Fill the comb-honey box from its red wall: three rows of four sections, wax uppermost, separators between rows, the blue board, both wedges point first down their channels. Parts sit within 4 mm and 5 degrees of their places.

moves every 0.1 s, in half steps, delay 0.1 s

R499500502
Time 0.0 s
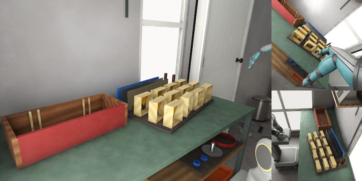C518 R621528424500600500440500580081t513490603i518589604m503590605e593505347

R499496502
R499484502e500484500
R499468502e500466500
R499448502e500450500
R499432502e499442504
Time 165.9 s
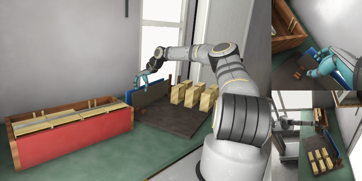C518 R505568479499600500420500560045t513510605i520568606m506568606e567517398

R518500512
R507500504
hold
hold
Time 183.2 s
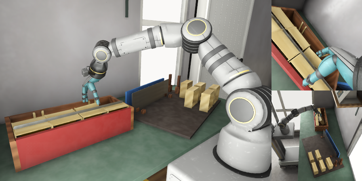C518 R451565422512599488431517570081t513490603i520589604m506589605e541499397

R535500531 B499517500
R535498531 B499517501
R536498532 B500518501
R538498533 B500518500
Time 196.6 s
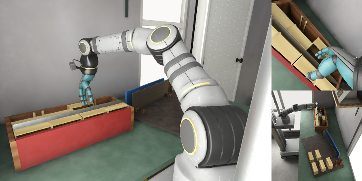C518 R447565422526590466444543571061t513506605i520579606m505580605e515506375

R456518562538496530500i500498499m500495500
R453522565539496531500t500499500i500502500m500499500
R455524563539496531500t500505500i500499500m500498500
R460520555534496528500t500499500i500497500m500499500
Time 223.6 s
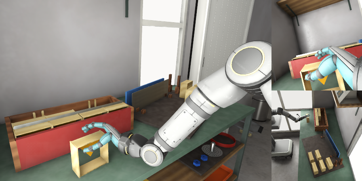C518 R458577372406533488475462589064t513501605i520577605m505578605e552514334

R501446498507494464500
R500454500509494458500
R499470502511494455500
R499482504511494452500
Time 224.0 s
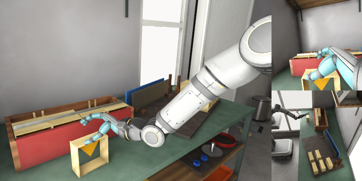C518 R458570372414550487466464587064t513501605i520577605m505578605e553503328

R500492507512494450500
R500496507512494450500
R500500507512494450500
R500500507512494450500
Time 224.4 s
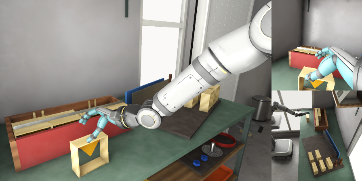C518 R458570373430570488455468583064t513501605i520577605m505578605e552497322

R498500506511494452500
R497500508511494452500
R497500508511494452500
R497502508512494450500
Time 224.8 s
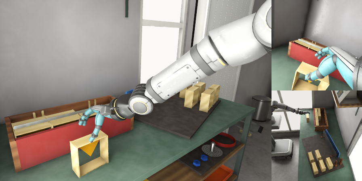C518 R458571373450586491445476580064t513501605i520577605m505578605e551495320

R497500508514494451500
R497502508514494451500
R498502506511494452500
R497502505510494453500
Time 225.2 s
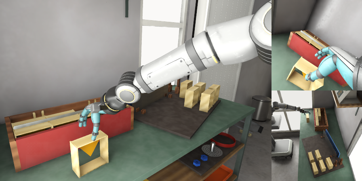C518 R459571375474596496438486577064t513501605i520577605m505578605e551497322

R499502504509494458500
R498502503507496464500
hold
hold
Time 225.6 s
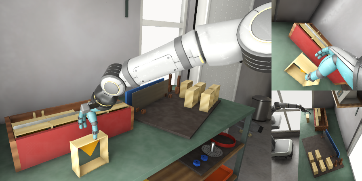C518 R459572376495600500434497575064t513501605i520577605m505578605e547500323

R500500500502498494500
hold
hold
R500498500500500500500
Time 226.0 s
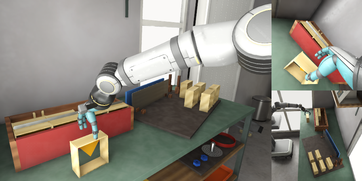C518 R459572376499600501433499574064t513501605i520577605m505578605e545501323

R500502500t500501500i500498500m500497500
R500514500t500503500i500496500m500495500
R500528500
R500536500t500503500
R500536500t500499500i499500500
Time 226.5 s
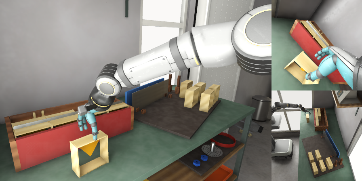C518 R459574376499600501433499574058t513503605i520574605m505574605e544501323

R502528501t500504500i499498500m500498500
R502516501t500501500i500499500m500499500
Rm500499500
Rt500505500i500497500m500497500
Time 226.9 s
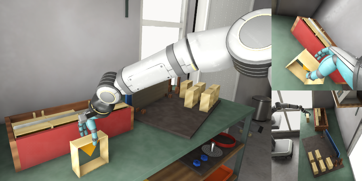C518 R459579376499600501433499574054t513505605i520572605m505572605e543502324

Rt500500499i500499500m500500499
Ri500501500m500501500
Rt500501500i500498500m500497500
Rt500506500i500496500m500495500
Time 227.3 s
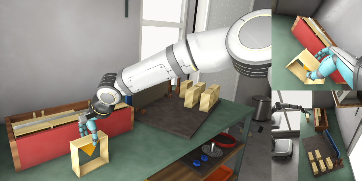C518 R459579376499600501433499574052t513506604i520571605m505571605e543503324

Rm500495500
Rt500505500i500495500m500495500
Rt500504500i500495500
Rt500502500i500499500m500499500
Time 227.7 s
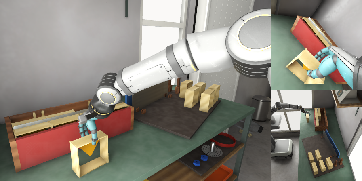C518 R459579376499600501433499574041t513512604i520566605m505565605e543503324

Rt500506500i500498500m500498500
Rt500507499
Rt500507499i500497499m500496499
Rt500507499i500496499m500495499
R502494501
R500472500
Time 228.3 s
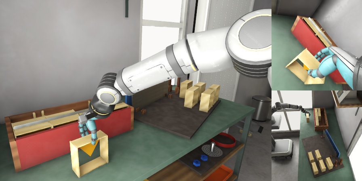C518 R459579376499600501433499574038t513514604i520565605m505565605e543503324

R500446500
R500412500e522480493
R500386500
R495366497500502500500
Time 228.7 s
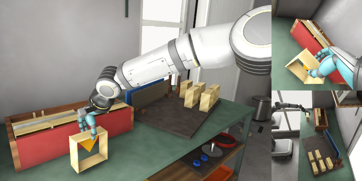C518 R459573375499600501433499574038t513514604i520565605m505564605e544501323

R487360494500504500500
R476372486498506499500
R463394480498508499500
R456426475498510499500
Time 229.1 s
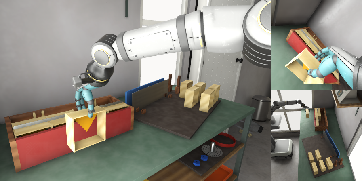C518 R457553375499600501434499575038t513514604i520565605m505564605e546497320

R454456476498510499500
R466478482
hold
hold
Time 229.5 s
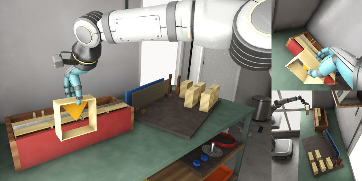C518 R451544371500600500438500578038t513514604i520565605m505564605e540499318

hold
hold
B501500500
B506496500
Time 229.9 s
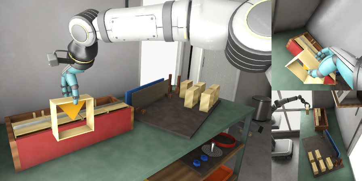C518 R450544371500600500438500579038t513514604i520565605m505564605e539499318

B515489500
B527481499
B538474499
Rt501507499 B546469499
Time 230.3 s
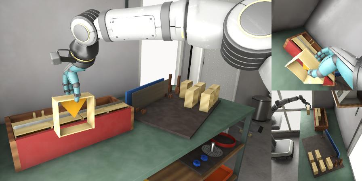C518 R449543377500600501439500579038t513514604i520565605m505564605e539499324

B551464499
B554462499
B555462499
B552464499
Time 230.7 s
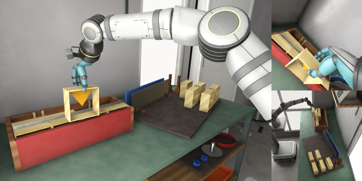C518 R448544402500600500439500579038t513514604i520565605m505564605e537499349

B547468499
B540473499
B531479499
B519486499
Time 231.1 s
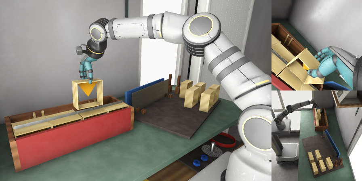C518 R447544427500600500439500579038t513514604i520565605m505564605e536499373

hold
hold
hold
R500500500500502500500
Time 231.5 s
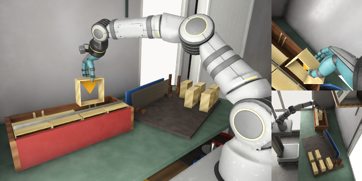C518 R447544432500600500439500579038t513514604i520565605m505564605e536499379

hold
hold
hold
R500500500
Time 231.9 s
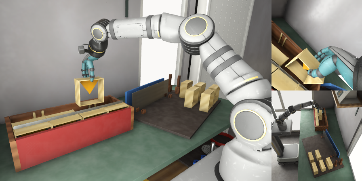C518 R447544432500600500440500580038t513514604i520565605m505564605e536499378

R496504499503498499500
R491512496505494496500
R491528496
R492542497
R494560498499498497500
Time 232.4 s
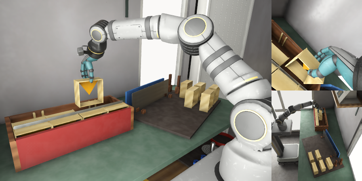C518 R446545432501600502438499579038t513514604i520565605m505564605e535499378

R493570500495500497500
R489580502492500494500
R484586502488500492500
R483586500488500492500
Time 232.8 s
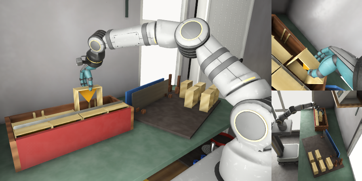C518 R444557432504600500438502578038t513514604i520565605m505564605e532504380

R486582500488500492500
R491574499
R498564499495500497500
R501552498
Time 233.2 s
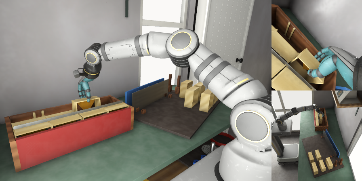C518 R442568431507600495438509578038t513514604i520565605m505564605e528509382

R501540498
R501526498
hold
hold
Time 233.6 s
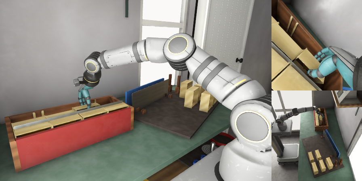C518 R442575431508599494438510578038t513514604i520565605m505564605e527511383

hold
hold
R502498501498500496500t500504500i500499500m500498500
R502498501494500494500t500501500i500501500m500500501
R501498503492500494500t500499500m500501500
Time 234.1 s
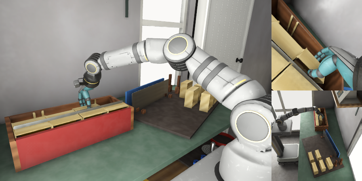C518 R442575431508599494438510578039t513513604i520565605m505564605e527512383

R501498503492500494500t500498500i500502500m500502500
R499496504493500496500
R501492503493500496500
R499488502m500501500
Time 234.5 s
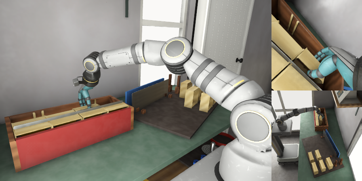C518 R442575431511599490438515577043t513511604i520567605m506566606e525514383

R499482502
R502478501
R503472502
R511468505
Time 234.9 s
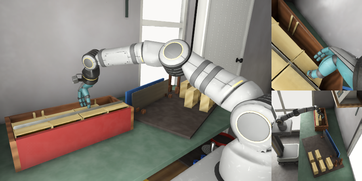C518 R442573431513598488439517577043t513511604i520567605m506567606e524516383

R522466510502498501500
R544474518e546468514
R569482527503496502500i500501500
R598492537502494504500
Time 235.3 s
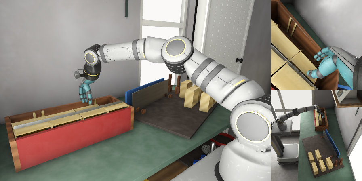C518 R445569433512599489438517577044t513511604i520567605m506567606e527513383

R618496546504492505500
R634498552504492505500
R640498554504490505500
R642500555504490505500
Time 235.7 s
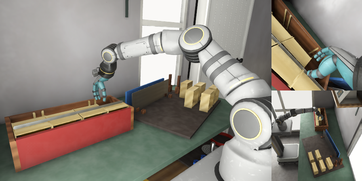C518 R460568439510599491435514575044t513511604i520568605m506567606e541504386

R642500555502490504500
R642500555502492504500e604482503
R640500554504492505500e603492502
R642500555504492505500
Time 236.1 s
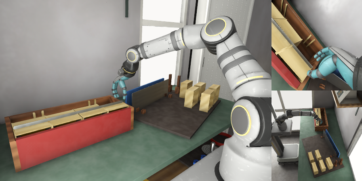C518 R481568447508599493431511572044t513511604i520568605m506567606e557499387

R642500555504492505500
R640498556504492505500
R639500555504490505500
R639500555503490507500
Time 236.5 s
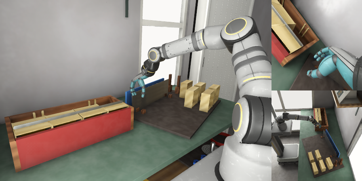C518 R502568456506600496428507569044t513511604i520568605m506567606e572499387

R640500556503490507500
R642500555504492505500e587546501
R640498556504492505500
R640500554504492505500
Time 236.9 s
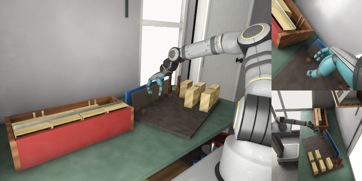C518 R522568464503600497424504565044t513511604i520568605m506567606e585504386

R637500554504492505500
R623500547504492505500
R605502542
R575506529503494502500
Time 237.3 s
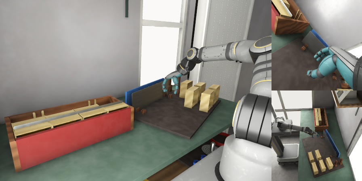C518 R543568472500600500422500562044t513511604i520568605m506567606e595512387

R550510519
R527510511
R513506506500500500500
hold
